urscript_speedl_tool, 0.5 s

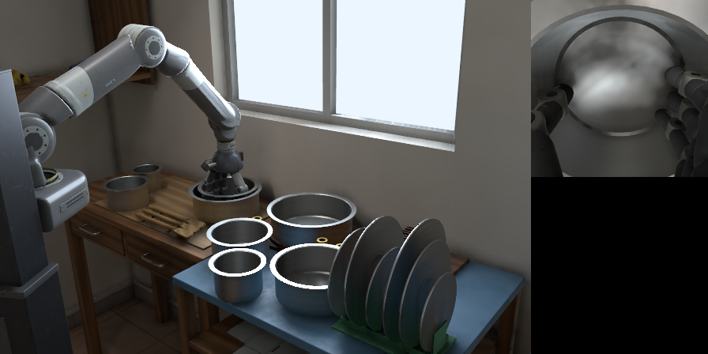R -146 673 1675, 0 100 0, -67 0 74, 118, tips 0 -70 178, 30 62 180, 0 71 179, -30 61 180. Base. Camera 721, -1 34 94, 100 4 0

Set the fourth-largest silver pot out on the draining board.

speedl(in_tool([-0.001, 0.011, -0.164, 0.00, 0.00, -0.01]), a=5)
rq_move(0)
set_thumb([0.000, 0.000, 0.000])
set_index([0.000, 0.000, 0.000])
set_middle([0.000, 0.000, 0.000])
set_ring([0.000, 0.000, 0.000])
set_base([0.000, 0.000, 0.000])
